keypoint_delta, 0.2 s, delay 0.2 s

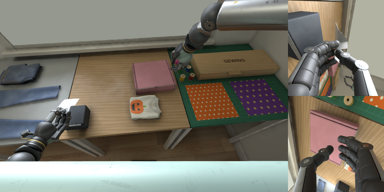R 167 499 524, -17 94 31, 45 35 -82, 10, tips 0 -15 145, 23 13 146, 0 13 146, -23 13 147. L -364 537 251, 8 36 93, 3 -93 36, 0, tips 0 6 144, 23 -2 144, 0 -7 147, -23 -2 144. Base. Head 0 57. Camera 703, 0 84 54, 100 0 0

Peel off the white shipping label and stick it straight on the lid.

R498502508501501495496497504t500505498i500498499m500498499r500497499 L511499520t500493497i500501500m500513494r500501500 B500500500
